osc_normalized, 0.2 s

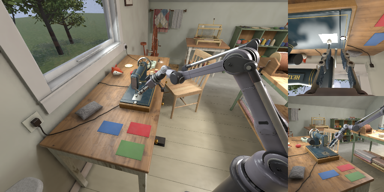R 677 81 144, 50 40 -77, -64 77 -1, 30. Camera 73 434 640, 67 -42 -61, -53 -85 0

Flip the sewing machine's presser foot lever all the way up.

[0.018, 0.018, -0.040, 0.000, 0.000, 0.000, 0.44]
